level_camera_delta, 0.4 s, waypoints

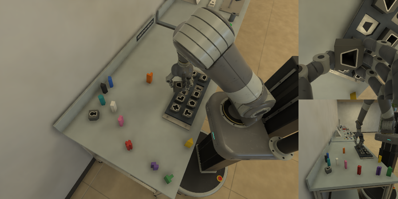R 199 775 583, 4 100 -1, 100 -4 -1, 48, tips 0 -36 175, 30 35 178, 0 36 178, -30 26 176. Base. Camera 927, 3 85 52, 100 -3 0

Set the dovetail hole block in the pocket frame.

R560559536501549498485t500516496i500488497m500486497r500500500 B500500500
